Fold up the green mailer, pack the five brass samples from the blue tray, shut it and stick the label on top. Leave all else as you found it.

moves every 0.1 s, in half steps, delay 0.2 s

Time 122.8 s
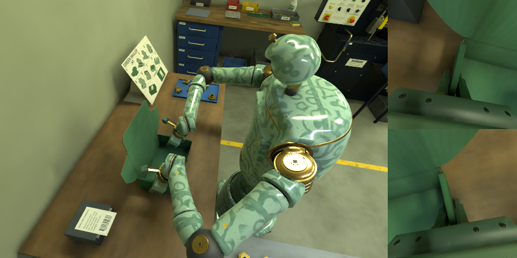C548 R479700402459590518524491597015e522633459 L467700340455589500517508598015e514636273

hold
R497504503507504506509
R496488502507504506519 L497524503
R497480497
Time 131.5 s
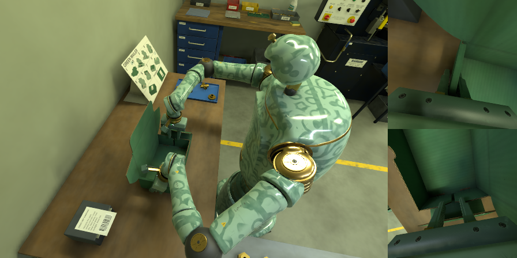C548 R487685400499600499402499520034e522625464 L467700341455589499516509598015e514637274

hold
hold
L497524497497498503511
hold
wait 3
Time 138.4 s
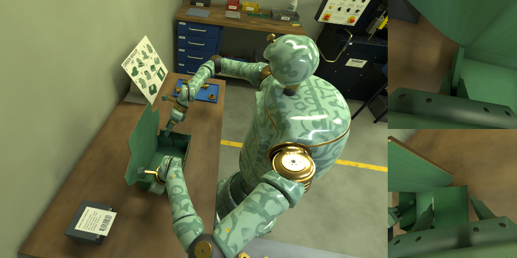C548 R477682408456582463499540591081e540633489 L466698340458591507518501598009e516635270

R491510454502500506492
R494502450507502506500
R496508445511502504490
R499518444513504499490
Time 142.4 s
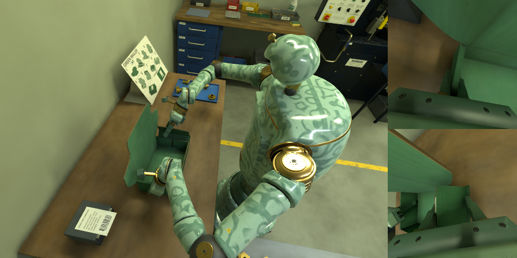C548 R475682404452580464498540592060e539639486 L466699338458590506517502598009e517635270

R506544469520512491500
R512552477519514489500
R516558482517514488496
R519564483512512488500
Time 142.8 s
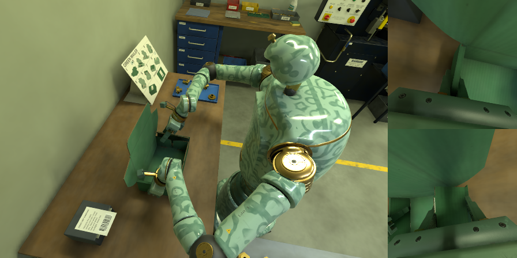C548 R473682398449585487507519598059e528635473 L466699338458590506517502598009e516635270

R497500499497498499490 L498502501500500500500
L498502501
R497502497487498501496
hold
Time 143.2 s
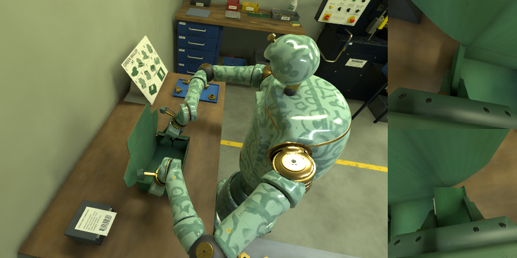C548 R473683399449586505513502599051e524632465 L466699338458590507518501598009e517635269

hold
hold
R508496494495500498535
R514480492
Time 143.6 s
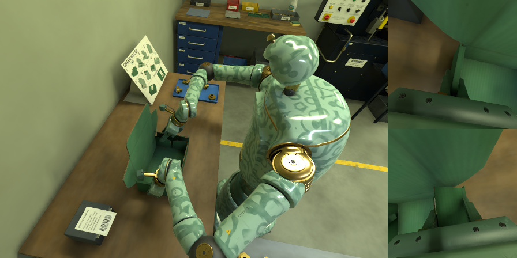C548 R473682400449586502512505599049e525632467 L465699338458590506517501599009e517635269

R517458493491500495500
R514438498488498492500
R515430509486498489500
R516434517486498489500
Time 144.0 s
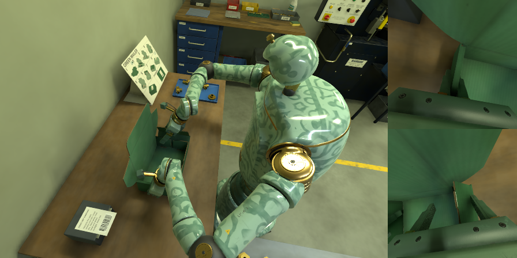C548 R475677398450587499512509599084e525630468 L465699338458590506517501598009e517635269

R515446524486498489500
R510462528486498489500
R506482519
hold
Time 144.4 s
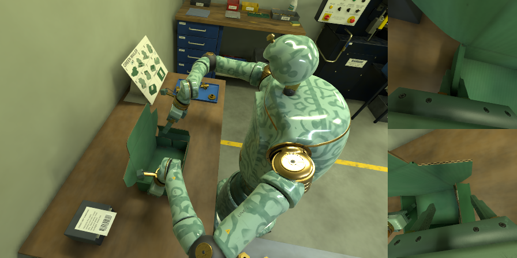C548 R478663402457590488511518598084e528622475 L465699338458590506517501598009e517635269

hold
R500500500
hold
R503498501
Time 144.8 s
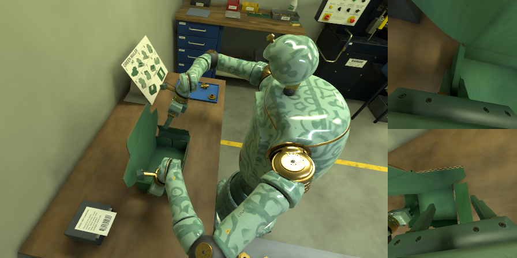C548 R479661404460590485511521597084e529622478 L465699338458590506517501598009e517635269

hold
hold
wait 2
R502504525492498497460
R501508552486494493460
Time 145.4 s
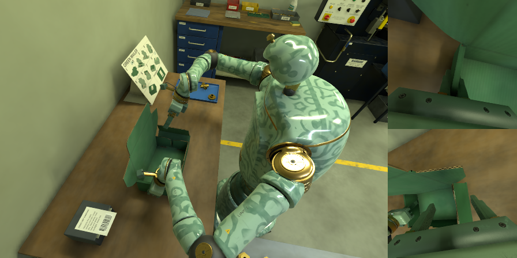C548 R479661404460590485512521597084e529621478 L465699338458590506517501598009e517635269

R501520567483494492471
R502534569484494494500
R502554554487494495500
R502570534489494496500
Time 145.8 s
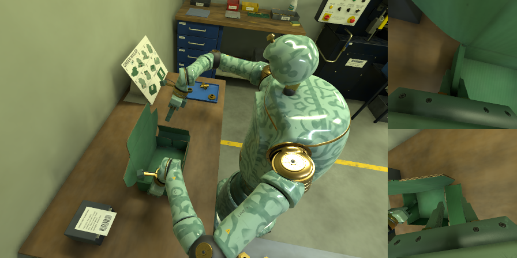C548 R479663413464590476510529595040e536626487 L465699338458590506517501598009e517635269

R500574511
R499564492
R495536474500500500500
R494508461500500500526
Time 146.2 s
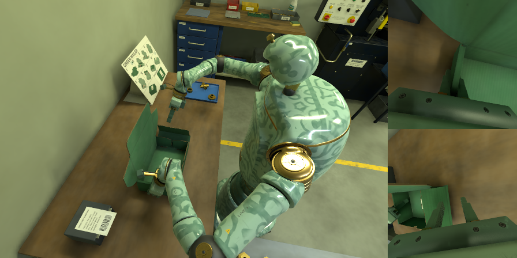C548 R479677421468589468507536593040e544636493 L465699338458590506517501598009e517635269

R492496456501500506500
R488498453502500514500
R487504445500500520500
R486508437496498521500
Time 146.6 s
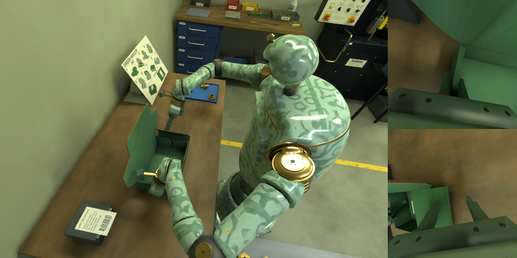C548 R477682414467589468506536593066e541639488 L465699338458590506518501598009e517635269

R487508436497498519500
R491508443499498513500
R494504466501500508500
hold
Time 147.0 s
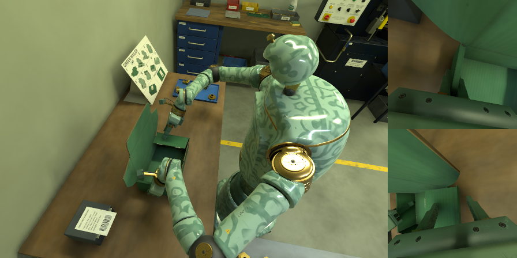C548 R474683401455583467500537593066e537644481 L465699338458590506517501598009e517635269

hold
hold
hold
hold
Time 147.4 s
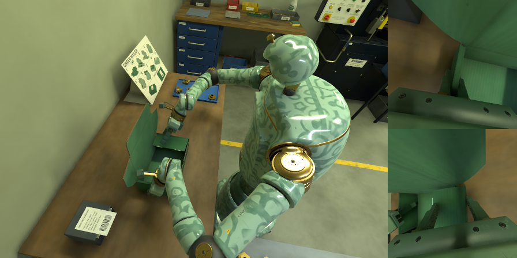C548 R473684397452582468499536593066e535645478 L465699338458590506517501598009e517635269

hold
R500502491504502498494
R500504485510506498500
R501508487518510497500
R503512492526512495500
R506518498529514496500
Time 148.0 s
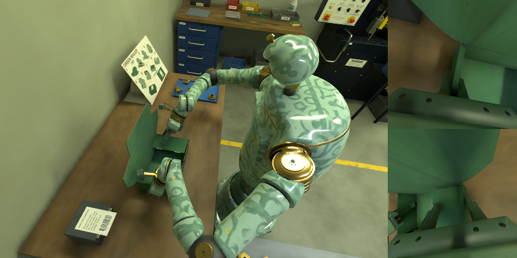C548 R473685395452583471501533594060e533645475 L465699338458590506518501598009e517635269

R507522501529514496496
R507524506524512496500
R506526508522512495492
R506526515522510495500
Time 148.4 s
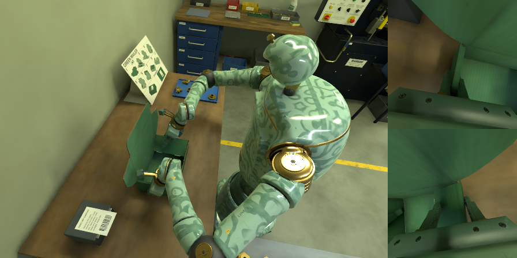C548 R474688395453588494512513598056e527642465 L465699338458590506517501598009e517635269

R507522517520510496486
R506518515518510497500
R505516515516508497491
R503514512510504498500
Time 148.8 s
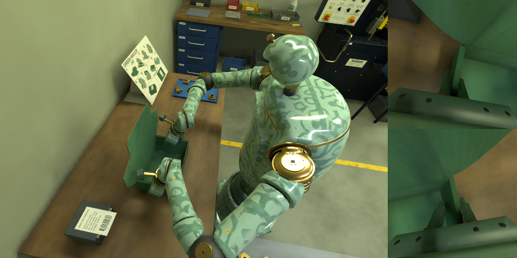C548 R475694397456589511520497598034e524642459 L465699338458590507518501598009e517635269

R501520517
R501528517
R500536515506504498495
R500538515507504497500
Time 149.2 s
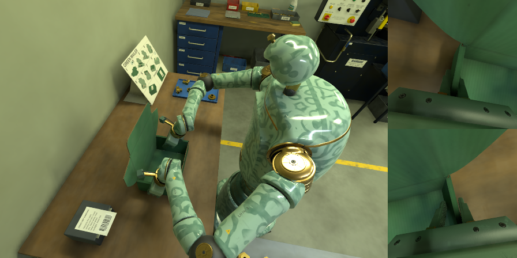C548 R476695398457589517522493597029e524641457 L465699338458590507518501598009e517635269

hold
hold
hold
R501520513506500498518
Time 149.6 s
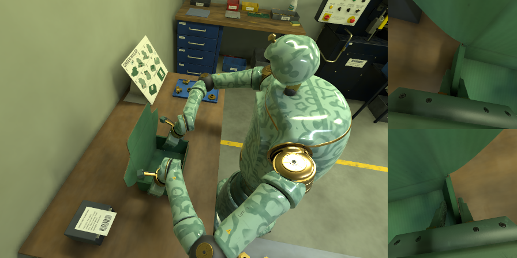C548 R476695398456589515522494597028e524642458 L466699338458590507518501598009e516636270

R499510507501498497500
R499514507501500497500
R501508502502500499460
R503508503502500499460
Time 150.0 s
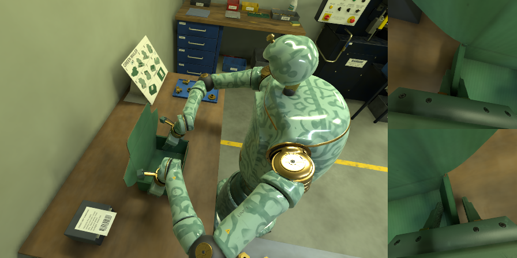C548 R475697399457589514521495598046e525643459 L465699339458590506517501598009e517636269

R500504509504502500465
R499508513
R501506506
hold
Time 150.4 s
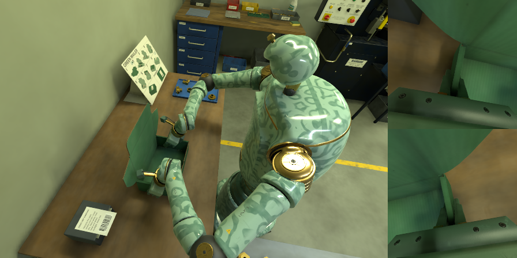C548 R476697399456589511520498598009e526644461 L465699338458590507518501598009e517635269

R499506507
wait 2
R499512507514508496508
R499518507519510494500
R499524507
R499530507517510495508
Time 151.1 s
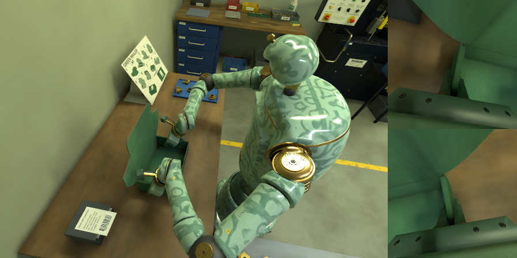C548 R476697399455589511520498598009e526644461 L465699338458590507518501598009e517635269

R499534507515510495508
R500532504510506498508
R500532504508506499508
R499524503506506499511
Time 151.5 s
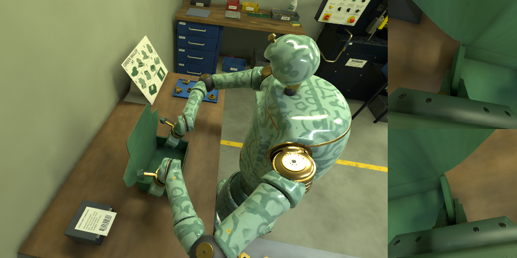C548 R476698400457589515521493597013e525644459 L465699338458590507518501598009e517635269

hold
hold
hold
hold
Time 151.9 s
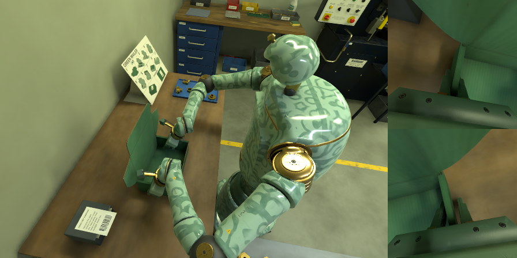C548 R476700400459590517522492597026e525644458 L465699338458590507518501598009e517635269

hold
R497498499504504505508
R501472497
R506436498
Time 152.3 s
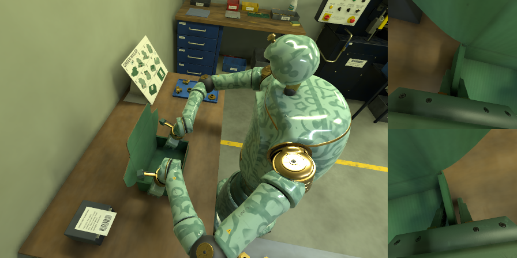C548 R476700400460590518523491597026e525644457 L465699338458590507518501598009e517635269

R512410503
R518400527
R525404557502500499500 L502500504
R528438595 L505500522
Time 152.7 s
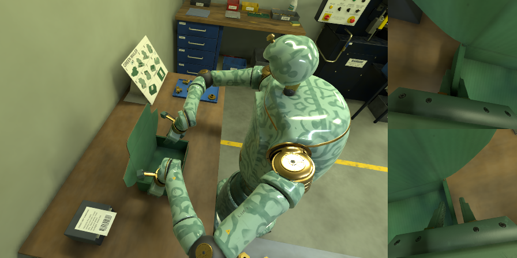C548 R478686401458589519524490597034e523637458 L465699338458590507518501598009e517635269

R531476626500500500522 L509500546
R532498639 L515500574
R533500641 L520498596
R532498639501502497500 L523498603
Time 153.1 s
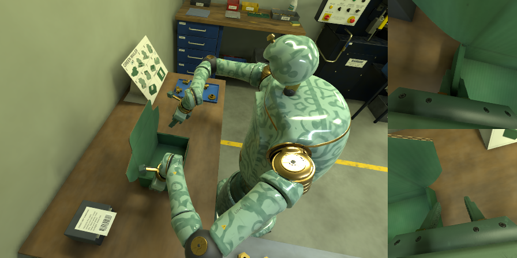C548 R484675423457588519524490597056e529628477 L467699345458590506517501599009e514636273

R532500639 L523500603
R532500639 L521500604e467506595
R532500639501500497500 L521498604
R532500639498496490500 L522498595
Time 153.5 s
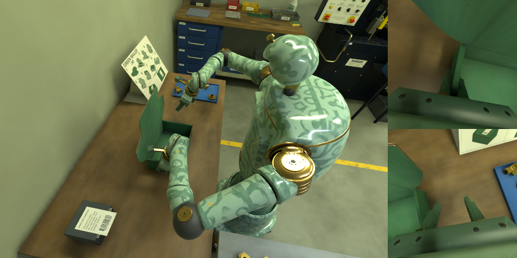C548 R491675453458589519524490597056e551628500 L471699368458590506517501599009e506640291

R537500635494494481500 L519498583
R564498616492494477500 L515500565
R593498595491494475500 L511500545
R615498574491494475500 L508498523
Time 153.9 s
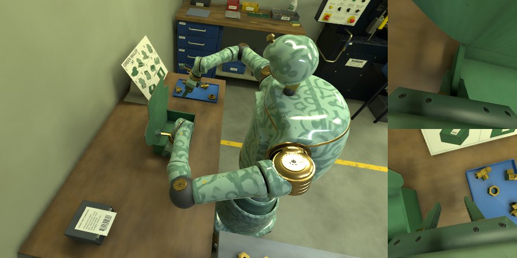C548 R499675483466593515520491598056e576625512 L475699388458590506517502599009e501641311

R625502557491492475500 L502498506500500500521
R628520549491492474500
R619538544491494474500 L499494498
R597550537491494474500 L504472498
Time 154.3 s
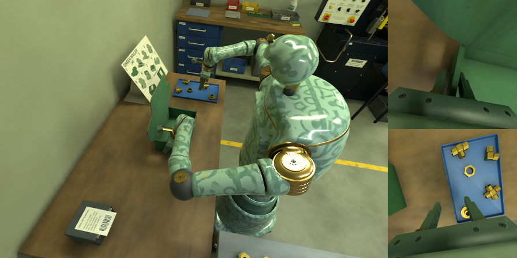C548 R524676498482598507513495599056e601618515 L476699392458590506517501599030e501641317

R568552527491494475500 L506446498
R536534513495496485500 L510420493
L513406484499500498500
R504500498 L515418454498502490500
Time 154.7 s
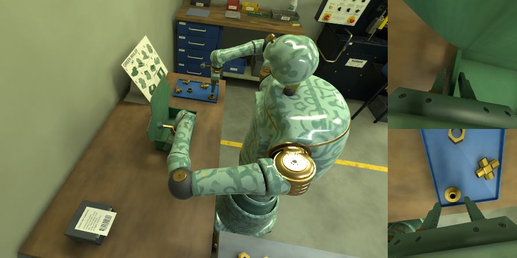C548 R542686506499600500509500600056e613614513 L477690392458590506517501599030e500638316

L517444423497502484500
L517466403497500482500
L517482394496500480500
L518488392495500478500
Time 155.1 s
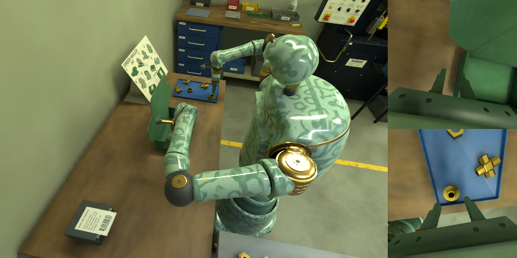C548 R543686506500600500508500600056e613614513 L480675380464593506518501598030e499626307

L518490392495500478500
L518490392496502480500
L519490394496502480500
L518490405496500480500
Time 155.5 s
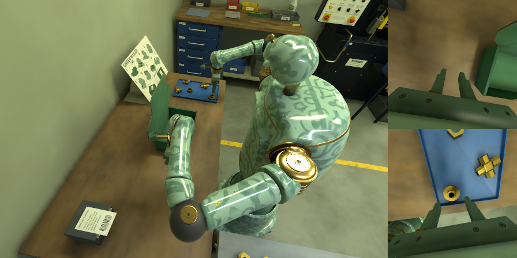C548 R543686506500600500508500600056e613614513 L484672357478598504519501598030e504622286

L514492422496500480500
L509494441495500478500
L507496460496500480500
L504498479499500487500
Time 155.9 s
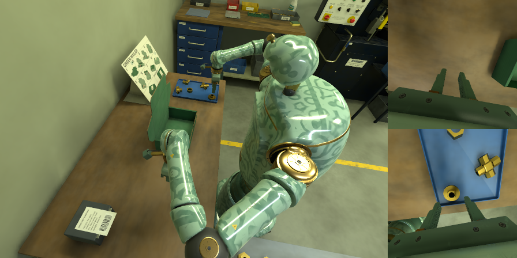C548 R543686506500600500508500600056e613614513 L487670338492600502520500598030e514620270

hold
hold
hold
hold
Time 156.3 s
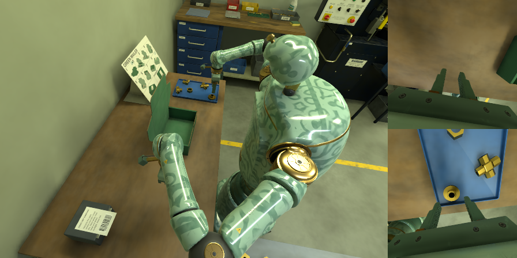C548 R543686506500600500508500600056e613614513 L488670334500600501520499598030e516619267

hold
L500502500
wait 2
R501498497
hold
R500504500500500500485
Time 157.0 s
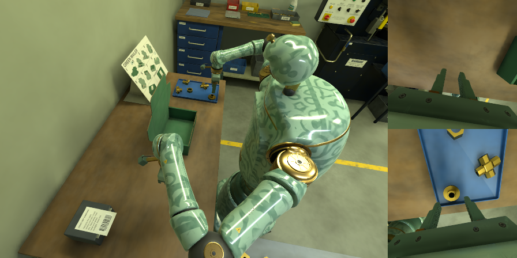C548 R543686506500600500508500600056e613614513 L488670334500600501520499598030e516619267

R497530499500510500500
R497554497500520500500
R497554499500514500500
R500542500
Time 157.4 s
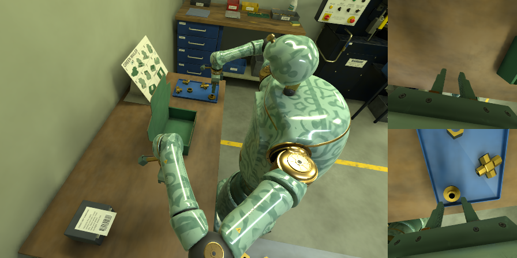C548 R543689505500600500511500599041e612614513 L488670334500600501520499598030e516619267

R502526499
R502512499
R500504500
hold
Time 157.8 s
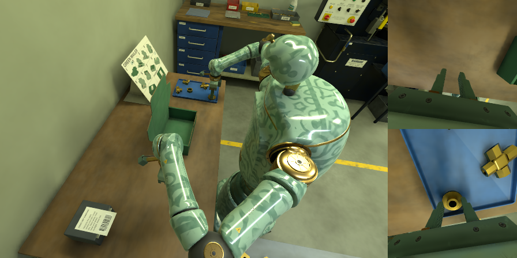C548 R542699505501600500518500598041e608616514 L488670334500600501520499598030e516619267

hold
R499500498500502500460
hold
hold
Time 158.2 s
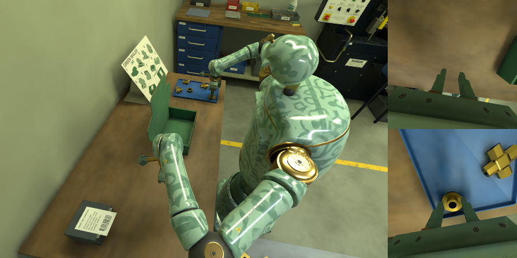C548 R542700505501600500518500598041e608616514 L488670334500600501520499598030e516619267

hold
hold
R502498499
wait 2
R497464497
R488426492
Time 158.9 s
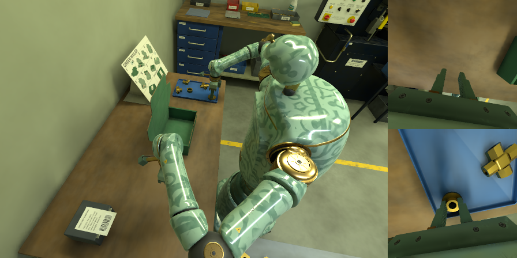C548 R542700505501600500518500598025e608616514 L488670334500600501520499598030e516619267

R461406475
R432402453
R408420438500500500500
R396446425e381530502
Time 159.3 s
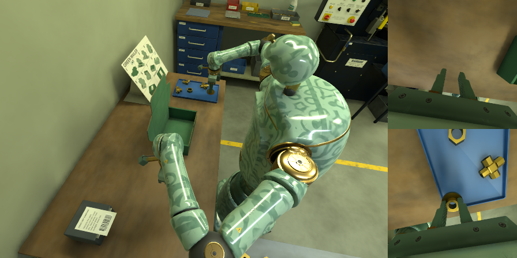C548 R536684501500600500518500598025e608616514 L488670334500600501520499598030e516619267

R399472409
R414488393
R441498375
R465498365
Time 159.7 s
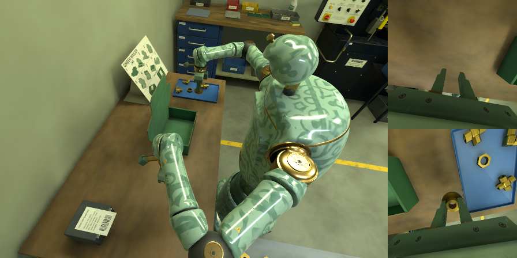C548 R515674483501600500518500598025e584622514 L488670334500600501520499598030e516619267

R476498360499500503500
R475498358
R475498356
R475498358
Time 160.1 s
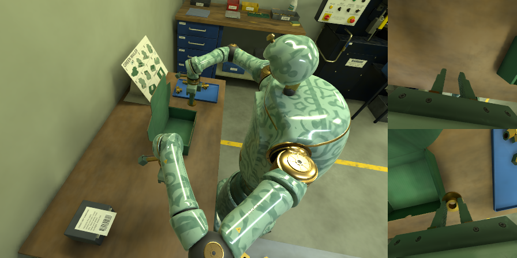C548 R507674454501600500518499598025e561625506 L488670334500600501520499598030e516619267

R477498357
R478500359e413504400
R479516365
R481536380
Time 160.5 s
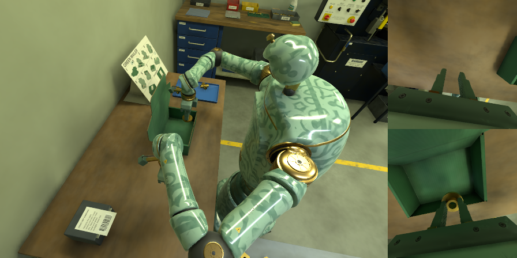C548 R501674423501600501518499598025e537623489 L488670334500600501520499598030e516619267

R488570422
R497594468 L500498500
R502590495
R503570501e515560500
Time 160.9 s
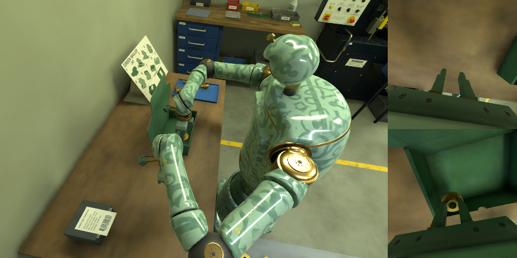C548 R498685402501600501518499598025e525629469 L488670334500600501520499598030e516619267

R503544501
R503526501498500501510
R501510502498500501509
hold
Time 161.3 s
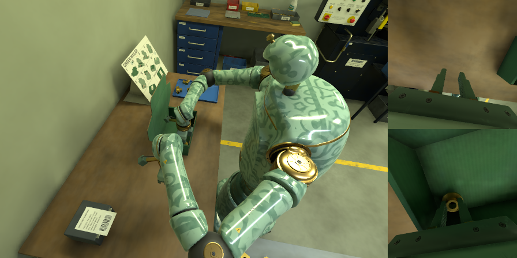C548 R498699402501600500518500598025e527641467 L488670334500600501520499598030e516619267

R502500499
hold
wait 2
R500456500
R500412504
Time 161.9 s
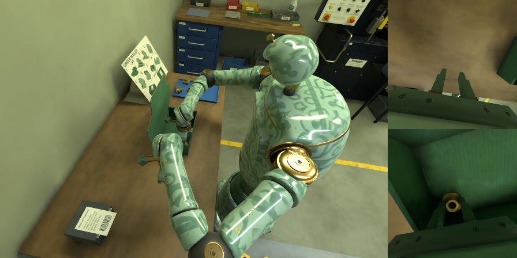C548 R498700402501600500518500598034e528642468 L488670334500600501520499598030e516619267

R502390521
R508390544
R516426587e534450574
R524470625502500499540e565486598
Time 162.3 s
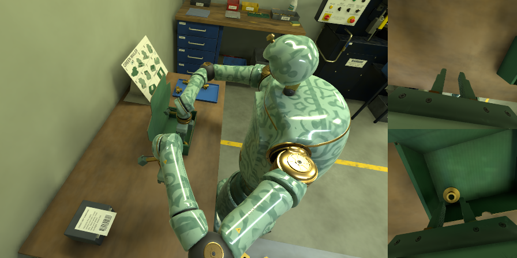C548 R498685403500600499518501598034e526631471 L488670334500600501520499598030e516619267

R527494643501500497540e585502605
R528498645501500497533e595502598 L502498499498500501500
R527500643502500499500e601500587 L502500499
R527500643e604498575
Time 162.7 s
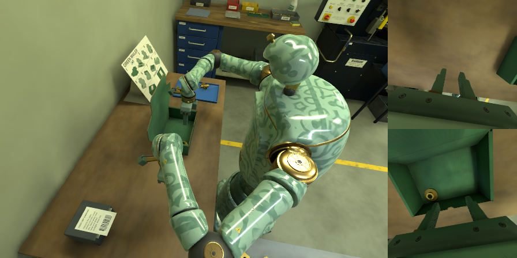C548 R502675427500600499518501598074e539625490 L488670334500600501520499598030e516619267

R527500643e605496561
R528500645502504499500
R528498645502524499500
R530498644502544499500
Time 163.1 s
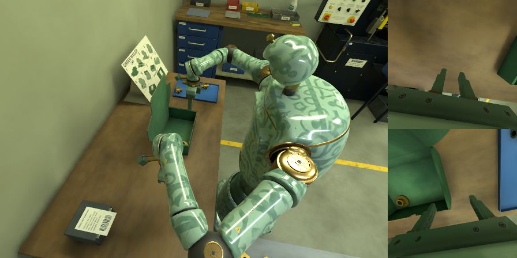C548 R508675458500600499518501598080e562625507 L488670334500600500520500598030e515619267

R537500641502554499500
R545500640504556498500
R550498635502556499500
R552502634502556499500
